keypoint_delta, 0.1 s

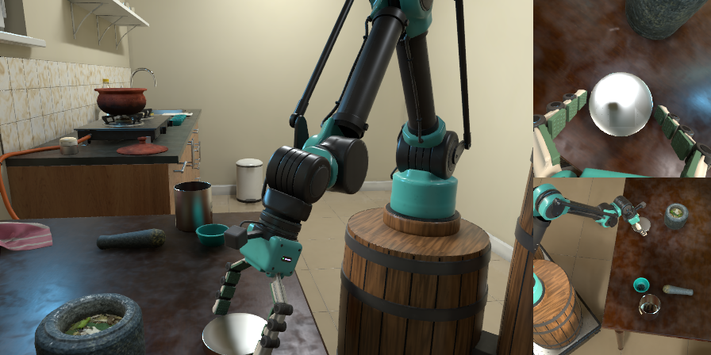R -42 372 528, -35 91 -23, -54 1 84, 116. Camera 385, 0 24 97, 100 0 0

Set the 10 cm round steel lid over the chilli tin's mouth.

R500500500487500521513500479
